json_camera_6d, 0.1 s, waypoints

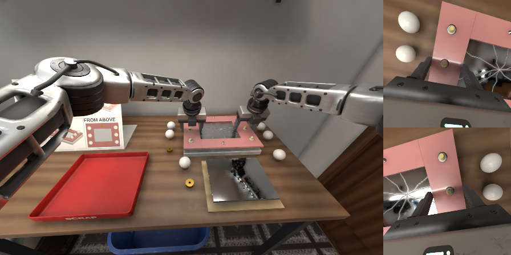R 246 0 597, -2 61 80, 100 -3 4, 74. L 0 7 588, -1 60 80, 100 -2 4, 72. Base. Head 6 36. Camera 1176, 0 -81 -58
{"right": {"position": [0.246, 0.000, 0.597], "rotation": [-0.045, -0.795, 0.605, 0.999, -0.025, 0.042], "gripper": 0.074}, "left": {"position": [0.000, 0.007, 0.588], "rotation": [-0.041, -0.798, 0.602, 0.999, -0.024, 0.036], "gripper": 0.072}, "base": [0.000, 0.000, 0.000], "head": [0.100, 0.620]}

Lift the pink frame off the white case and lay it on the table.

{"right": {"position": [0.245, 0.000, 0.597], "rotation": [-0.048, -0.795, 0.605, 0.999, -0.026, 0.046], "gripper": 0.063}, "left": {"position": [0.000, 0.007, 0.587], "rotation": [-0.049, -0.792, 0.608, 0.999, -0.030, 0.042], "gripper": 0.063}, "base": [0.000, 0.000, 0.000], "head": [0.099, 0.609]}
